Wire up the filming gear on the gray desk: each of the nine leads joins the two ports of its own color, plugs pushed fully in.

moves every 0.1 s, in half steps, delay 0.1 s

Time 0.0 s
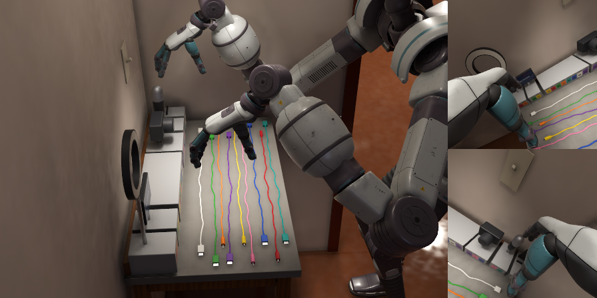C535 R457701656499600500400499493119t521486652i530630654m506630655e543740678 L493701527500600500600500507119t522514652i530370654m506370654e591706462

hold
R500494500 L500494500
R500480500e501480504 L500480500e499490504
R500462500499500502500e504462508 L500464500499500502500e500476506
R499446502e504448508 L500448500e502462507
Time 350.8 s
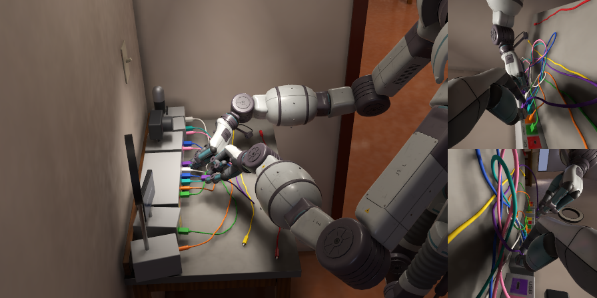C535 R464761605416554490503487401000t526545653i524575656m508554590e618726645 L480750570425566507503514401003t518458653i525425655m509444579e557698435

R500500500t497503499i501492498
R506500502t500501500i501497500
R511500504t501500500i500501500m500500501
R515494505t502500500
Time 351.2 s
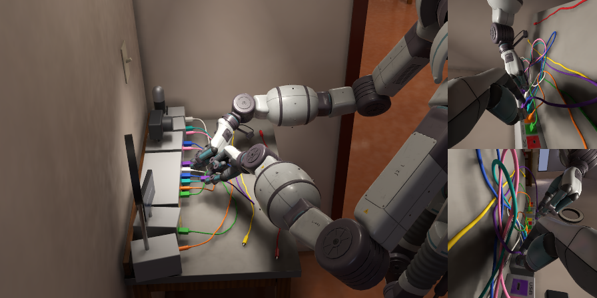C535 R465761605416554491503487401000t525545653i524574656m509554589e619726646 L480751570425566507503514401003t518458653i525425655m509444579e557698435

R520488504t501501500i499500500
R516484501t498497500i499502500m500500501
R513484500t497497500i500501499m500500502 L499498502
R512476502t497496500i500502499m500500502 L501496511
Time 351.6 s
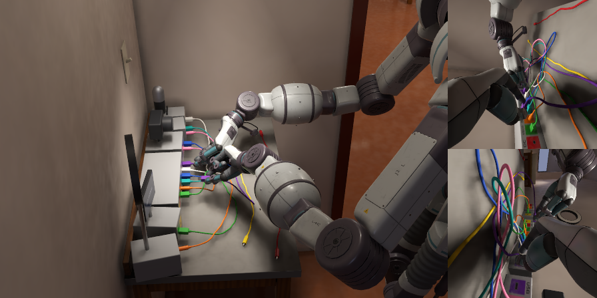C535 R469759606416554491503487401000t525544653i524575656m509554590e623726648 L480751570425566507503514401003t518458653i525425655m509444579e557698435

R515472505501502498500t498498500i500500499m500500502 L503494524
R523470520501508496500t498498500i500501500 L506494535
R530470537502518494500 L506492540e484506531
R535472555503526490500 L508492549
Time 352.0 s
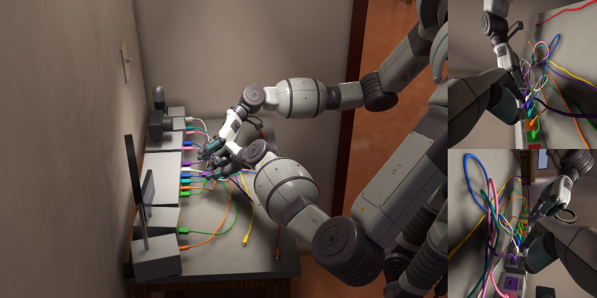C535 R475753610417556497495488401004t522541653i524576655m509554593e629725654 L481750577425566507503514401003t518458653i525425655m509444579e555700440

R535470563504532489500t500499500i500501500 L509490557
R526476569502534488500t500499500 L508492561
R516480570502534488500 L505492563
R512486569500536487500e519510487 L502494561
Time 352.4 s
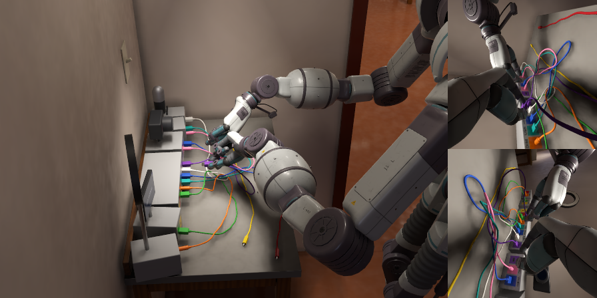C535 R480748623423563515474490404005t522540653i524576655m509554593e636724658 L482748588425566507503514401003t518458653i525425655m509444579e553702448

R512490569500536487500t500499500i500501500e516516476 L500498561499498502500
R516496568500536487500e515518473 L492500560
R520496571500536487500e512518474 L486508558t501493498i500507498
R522500570498536487500e510518474 L476508555500500500500
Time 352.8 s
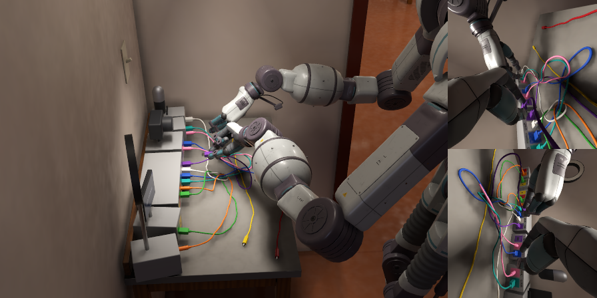C535 R484747639436569533449493414006t521539653i524577655m509554593e640726655 L481748601424565506504514401003t518458653i525425655m509444579e551705461

R522502570496536486500e506516473 L475512553
R521502572495536488500e502514473 L469512551
R520504571495536488500e498512474 L467514546t503492498i502509498
R522506570495536488500e493512475 L469514538t503490497i502510497
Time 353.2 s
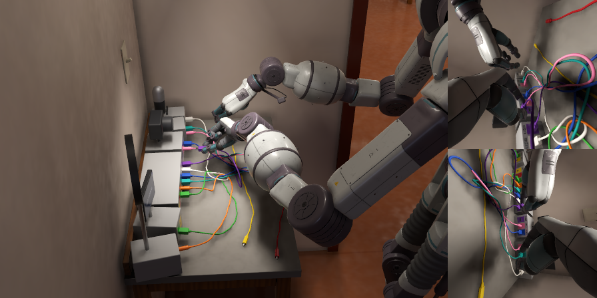C535 R490747657455577546426497433007t521539653i524577655m509554593e641730649 L474752613425565506504514401003t517458653i524425655m509444579e547706476

R521504567495534488500t500499500i500501500e490510478 L471510531t503489497i502511497m500500499
R516504555497528491500 L478510524t502487496i501512496
R510502541498520493500 L481508519t502489497i501510497
R505502518499512497500 L490506512t502493498i500506498
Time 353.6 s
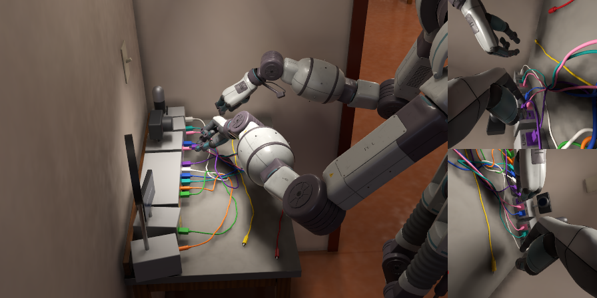C535 R494748669469581550415500448008t521538653i524578655m509554593e640731646 L470754619425565506504514401002t517458652i524426655m509444579e545705482

R503500505 Lt503494499
Lm500500501
L500498500
hold
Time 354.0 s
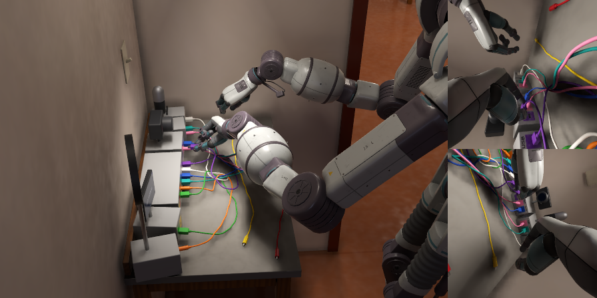C535 R495748670471581551413500451008t521538653i524578655m509554593e640732645 L469754619425565506504514401003t517459653i524426655m509444579e545705484

hold
L497514497t502491498i501508498
L494526494499502502500t502490498
L494530494
L492524498m500500499
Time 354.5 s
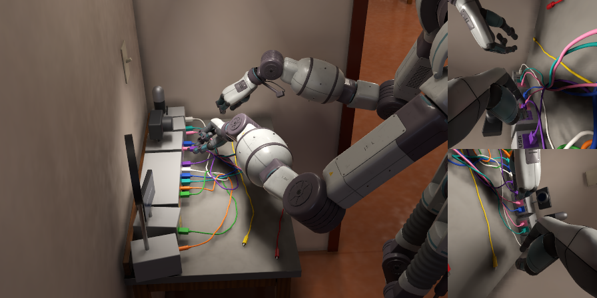C535 R495748670471581551413500451008t521538653i524578655m509554593e639732645 L468757619424565506503514401003t517458653i524425655m509444579e546706484

L490514499
L489506501
L487502500
L492502500
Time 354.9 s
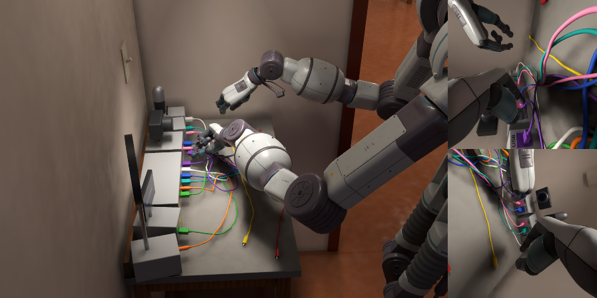C535 R495748670471581551413500451008t521538653i524578655m509554593e639732645 L466760619424565507503514401003t517458653i524425655m509444578e547707485

L492500500
L492500500
L494500498
L497502497
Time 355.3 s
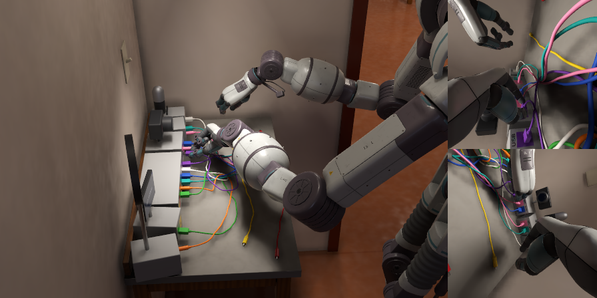C535 R495748670471581551413500451008t521538653i524578655m509554593e639732645 L464761619424565507503514401003t517458653i524425655m509444578e546706486

L496500499
L497500503
L496500505502500501500t502490497i502510497
L496502505t502488496i502512496
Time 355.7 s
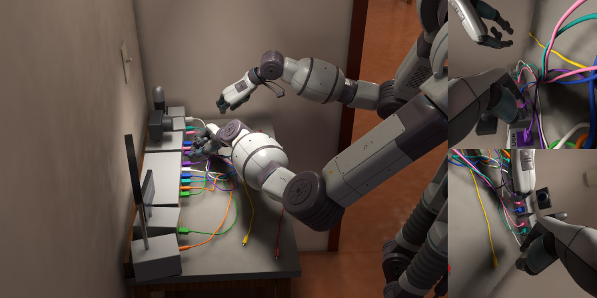C535 R495748670471581551413500451008t521538653i524578655m509554593e639732645 L464761619424565507503514401003t517458653i524425655m509444578e546706486

Lt502486495i502514495
L496500501503500499500t502484495i502515495
L496502499t503481494i503516494
L495502496502500501500t503479494i503518494
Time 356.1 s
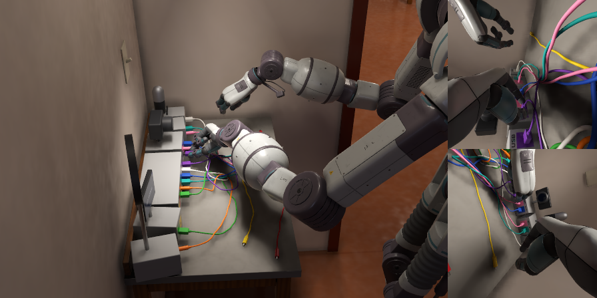C535 R495748670471581551413500451008t521538653i524578655m509554593e639732645 L463761619424565507503515401002t517458653i524426655m509444578e546707486

L495502496504500501500
L494502498t503480494
L491502501504500499500
L489500503506500500500
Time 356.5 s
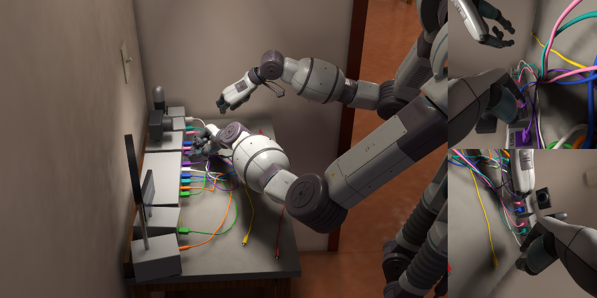C535 R495748670471581551413500451008t521538653i524578655m509554593e640732645 L463761619424565509503517401002t517457653i524426655m509444578e547708485

hold
hold
hold
hold
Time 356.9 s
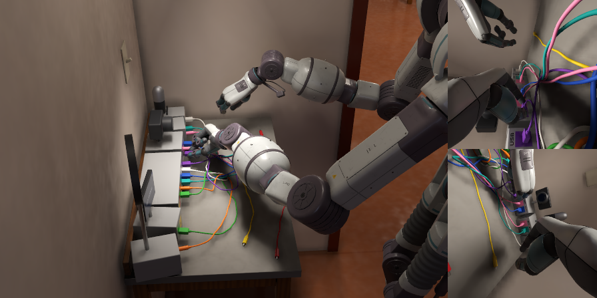C535 R495748670471581551413500451008t521538653i524578655m509554593e639732645 L463761619424564510503520402002t517457653i524426655m509444578e548709485

L490504499502502501500t504477492i504522492
L486506498t505470488i505529488
L484506497504500501500t505468487i505529487
L484504499506500500500i504529487
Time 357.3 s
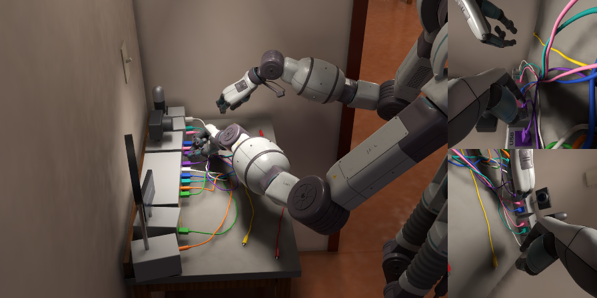C535 R495748670471581551413500451008t521538653i524578655m509554593e639732645 L463761619424564511503520402001t517457653i525427655m509444578e548709485

hold
hold
L485504500
hold
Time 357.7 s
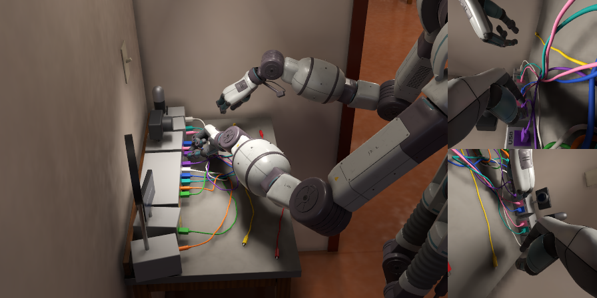C535 R495748670471581551413500451008t521538653i524578655m509554593e639732645 L463761619424564513503523403001t517457652i524427655m509444578e549710485

Lt507466485i506533485
L484504499t507463483i506535483
L482504498i506535483
L479504500
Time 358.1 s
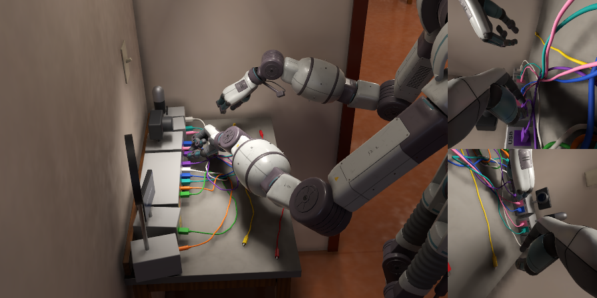C535 R495748670471581551413500451008t521538653i524578655m509554593e639732645 L462761618424564513503523403001t517456652i525427655m509444578e549710485

L479504500t509464484i505536482
L479504500
hold
hold
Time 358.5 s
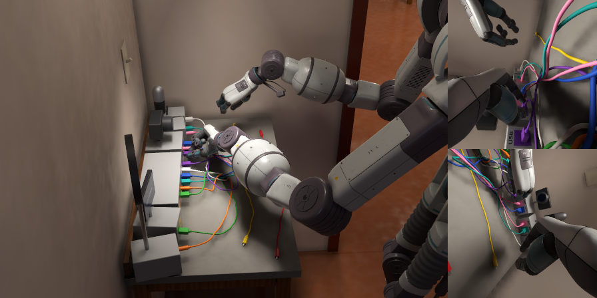C535 R495748670471581551413500451008t521538653i524578655m509554593e640732645 L462761619424564513502523403001t517456652i525426655m509444578e549709485

hold
L484504497t509463483i506537481
L480504496t509462483i506538481
L478504495
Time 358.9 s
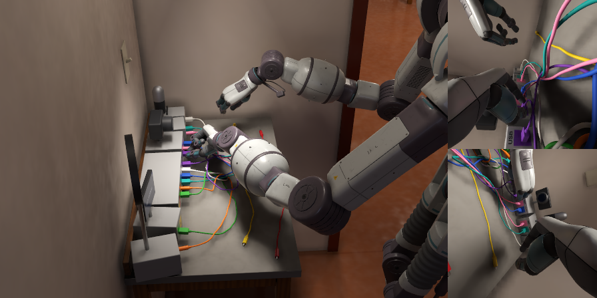C535 R495748670471581551413500451008t521538653i524578655m509554593e639732645 L461761619424564513502523403000t517456652i525426655m509444578e549709485

L477504495i506538480
hold
L478506495
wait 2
R501502498501502498500 L482504497t504480493i502521492
R503502497499504497500 L489502496t500501500i500501500
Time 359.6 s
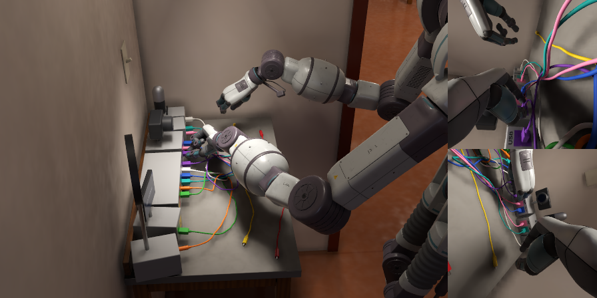C535 R495748670471581551413500451008t521538653i524578655m509554593e640732645 L461761619424564514502523403000t518456652i526426655m509444578e549709485

R506502495498504499500 L492502498i500499500
R508500496500504500500 L497500497i500501500
R510500495500506500500 L503498499i500501499
R513498493 L505494497t501500500
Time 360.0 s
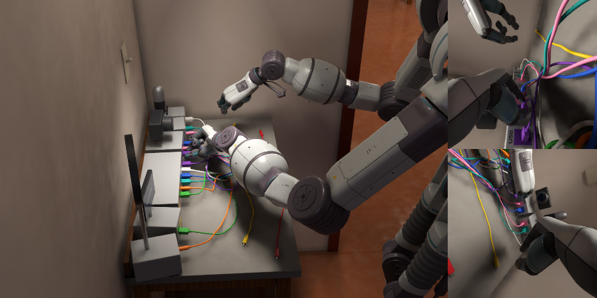C535 R496748669473581551411500454008t521538653i524578655m509554593e640732644 L460761619424564513503523403004t517458652i525424655m509444578e549709485

R513498493498506499500 L505490497t500502500i500500499e492492491
R512496495500506500500 L507484498
R513496492500508500500 L511482499
R518498491500510500500 L517482499501500498500t501502500i500499500m500501504
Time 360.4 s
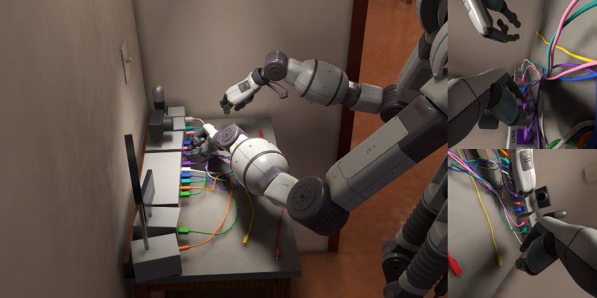C535 R499748668475582552409500458008t521538653i524578655m509554593e642734640 L462759618424564513503523403005t518460652i525423654m509444578e548708483

R519496491497510501500 L517482499t502501500i499499500m500502508
R521496492497510501500 L513484498t503501501m500502509
R520496490500510500500 L516484497m499500508
R520498490500510500500 L523478493500498500500m499499506
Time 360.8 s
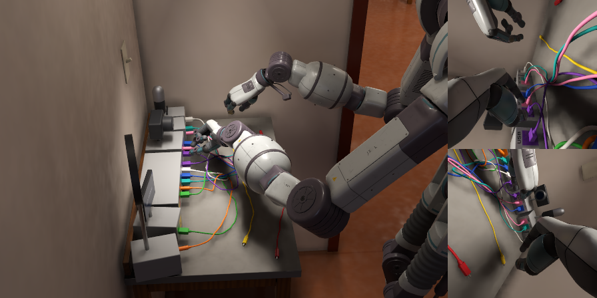C535 R503747667478582552407498464008t521538653i524578655m509554593e645736637 L465756618425564513503523403006t519461652i524423654m509447586e548708481

R520498490499510502500 L532478472500490500500t501500500m500500503
R520500490499510502500 L543482451499480497500m500500503
R519500491501510503500 L549484431499472497500
R519498491503510503500 L552484422499468497500
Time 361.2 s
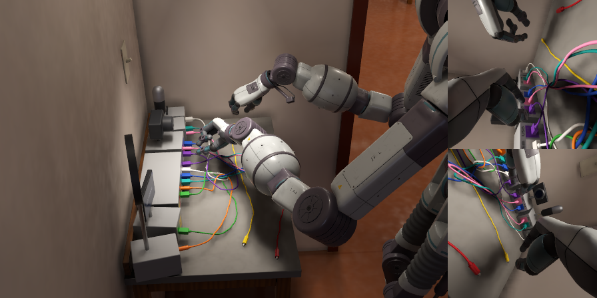C535 R508747664482583553404497471008t521538653i524578655m509554593e648738632 L472752612425565508510523403006t521461653i524422654m509446592e552711476

R520502490501510503500e515510465 L552490416499466497500e563540459
R518502491501510504500e515510465 L548490413499464497500e560536462
R518502491501510504500e517508467 L545490411499462497500e560532469
R520504490501508503500e518508470 L545492411499462497500
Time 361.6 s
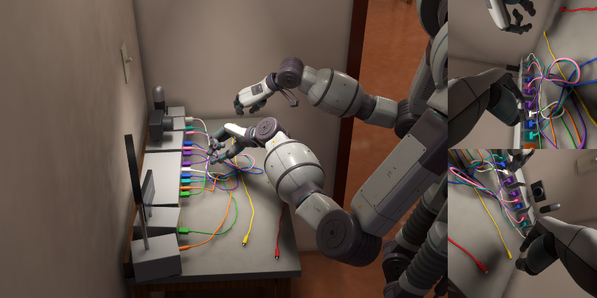C535 R512747662483582555402494479008t521538653i524578655m509554593e652740624 L484749591427568488536522409007t521461653i524422654m508446593e569721465

R518500491503508503500e519504481 L543490411499462497500
R518506491503510503500t500501500e524502491 L545496411499464496500
R517506493503510505500t500504499i500498499e526502498 L547496412499464496500
R519508493503508505500t500501500i499500500e528502498 L547500412499462497500
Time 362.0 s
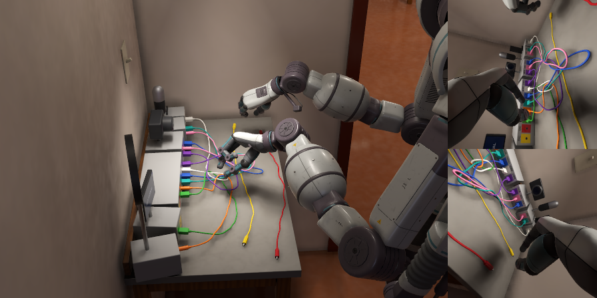C535 R516748661485580558401492485007t521538653i524578655m509554593e657741621 L494747571435570470558521422007t521461653i524422654m508446593e580726458

R518510491503508505500t500503500i500498500e528500496 L547502412499462497500
R516504490505508506500t501507498i501493498m500500496e525498495 L545498411499464497500
R518506491503508505500t500498500i500501500m500500501e525498495 L547502412501464496500
R518512491503508505500m500500501e526500498 L547510410501462496500
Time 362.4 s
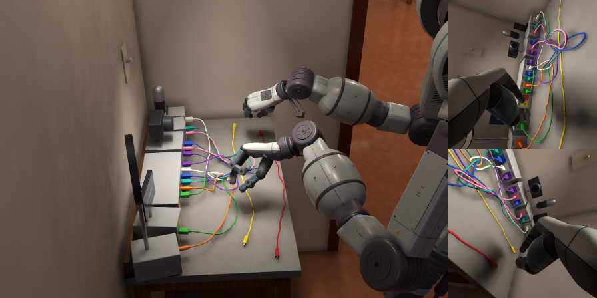C535 R520749659485579560401488490002t522542653i524575654m509554592e661741621 L503747554445571457575520437007t521461653i524422654m508446593e589729454

R513506493503508505500e520500502 L547510412499462497500
R510506495503506503500t500498501e516498503 L545510411499464497500
R509504497501504503500e511498497 L545512411501464498500
R508504496501504503500 L545514411501464496500
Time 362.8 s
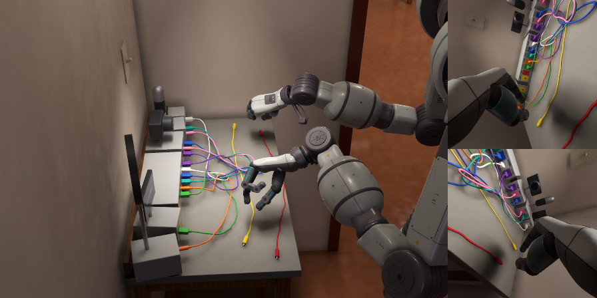C535 R523751658486577562401486496007t521538653i524578654m509554593e666741621 L514749535459573446589519459007t521461653i524422654m508446593e601731448

R508506494501504503500 L547516412501464496500
R508506494503504503500 L544516413501466498500
R508506496503504503500e510500495 L535512429501472498500e536498478
R508504496502504501500e510498507 L524510451499480497500e521498486
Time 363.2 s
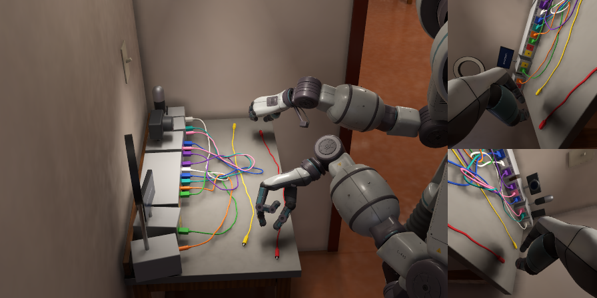C535 R525752657486576563401483498007t521538653i524578654m509554593e668741617 L524752516475576440597518482007t521461653i524422654m508446593e612731442

R504502499e506498508 L512506476498488499500
Re503498503 L502502492
hold
hold
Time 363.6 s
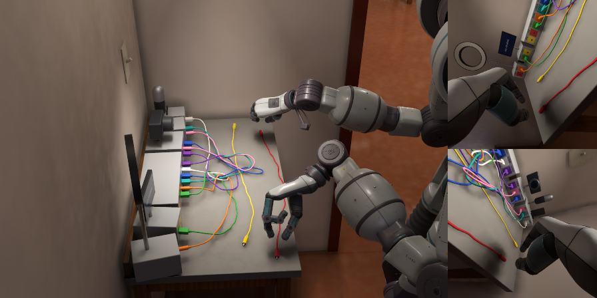C535 R526752656487576564401483500007t521538653i524578654m509554593e669741618 L528753509481576437598518492007t521461653i524422654m508446593e616730439

hold
hold
hold
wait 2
R499510497510498501500 L499512502492500500500e512512521
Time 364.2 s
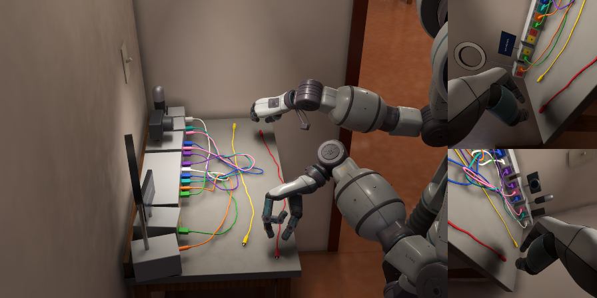C535 R526752656487576564401483500007t521538653i524578654m509554593e669740618 L528753509481575437598518492007t521461653i524422654m508446593e615730440

R499524496520496502500 L499524504481498500500e525524541
R502540494527494502500 L498538506472496502500e531530556
R502544494532492504500e528496498 L496542507467496504500e528526559
R501546496532492504500e528492517 L498546508469498505500e531524556
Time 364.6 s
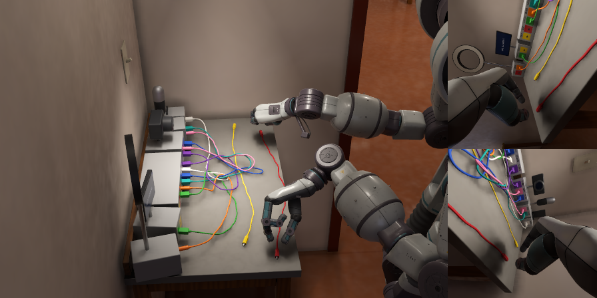C535 R525756656485568572402483496007t521538653i524578654m509554593e672741616 L527757509482567428598517491007t521461653i524422654m508446593e620734447

R501544496527494502500e520494510 L498544506474498502500e531518549
R503540497516496501500 L501540503483500501500e522512530
R501530498 L500530500e509504511
R501524498 L500522500e504500501
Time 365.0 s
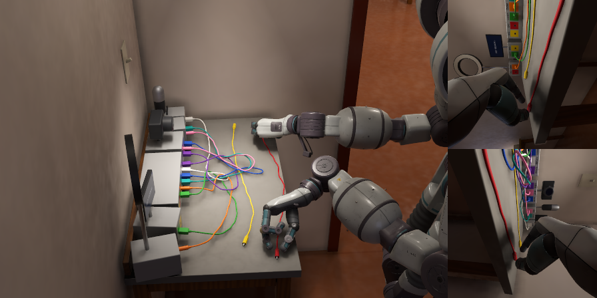C535 R525764656481552583402482488007t521538653i524578654m509554593e676740617 L527766510483552417598517490007t521461653i524422654m508446593e625738457

R498510499 L497510501502500501500
L500508500
R502508501 Lt503500501i499500501
Lt505501501
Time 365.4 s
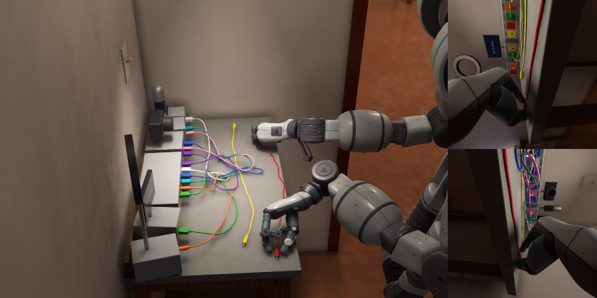C535 R525768656480552583402482488007t519539653i524578654m509554593e676740616 L527769510482552416598517490006t518461653i524422654m508446593e626739458

R499504502t504499500 Lt506502501
Rt504501500 Lt505499501i500503500
Rt503504501i500497501 Lt504496501i501506500
Lt504495501i501507500
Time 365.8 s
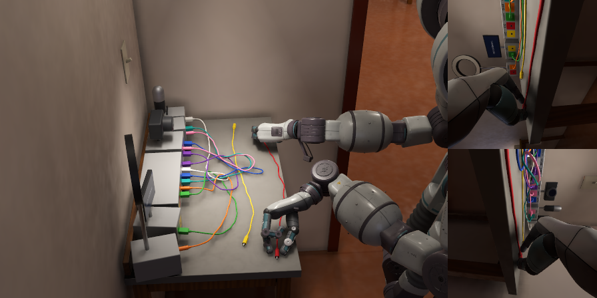C535 R526768656480552583402483488005t518540653i524578654m509554593e676740616 L527769510482552416598517490004t517460653i523424655m508446593e626739458

Rt503504500i500496500 Lt504494500i501507500
Rt503506500i501494500 Lt504493500i501507500
Rt503506500i501494500 Lt504496499i500504499
Rt503506500i500496500 Lt504493498i501506497m500500499
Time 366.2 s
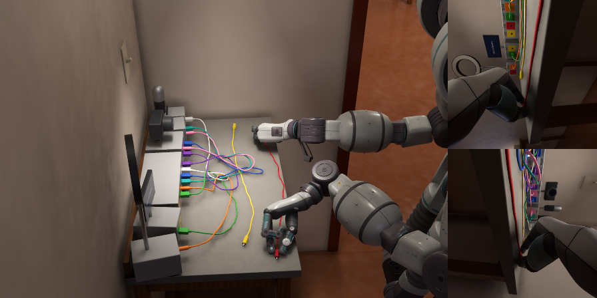C535 R526768656480552583402483488000t518545654i524573656m509554593e676740616 L527769510482552416598517490000t517456654i524429657m508446593e626739458

Rt503503498i500496498 Lt505490497i502510496m500500496
Rt504507497i501493497m500500497 Lt505488496i502511495
Rt504510496i502490496m500499496 Li502511496m500500496
Rt504510497m500500496 Lt504490497m500500496
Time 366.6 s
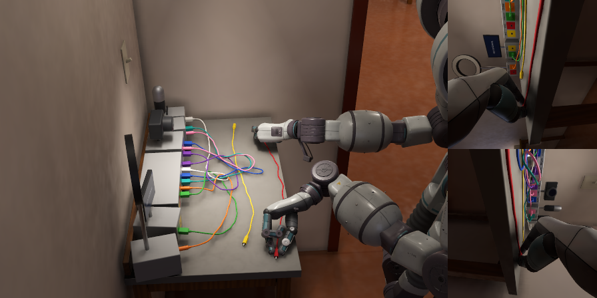C535 R526768656480552583402483488000t518545653i524571655m509554591e676740616 L527769510482552417598517490000t518455653i524430655m508446589e626739457

Rm500500496 Lm500500496
Rm500500496
Rm500500496 Lm500500496
hold
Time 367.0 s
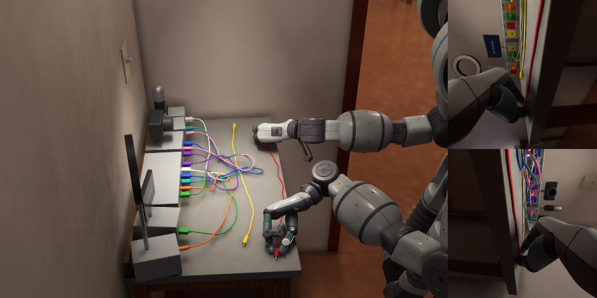C535 R526768656480552583402482488000t519546653i525571655m509554586e676740616 L527769510482552417598517490000t518455653i524430655m508446585e626739457

Rm500500496 Lm500500496
R500496500 L500498500
R499490497m500500496 L501492503m500499497
R499482496t503508498i501493498m500501497 L501484504t503492498i501510497
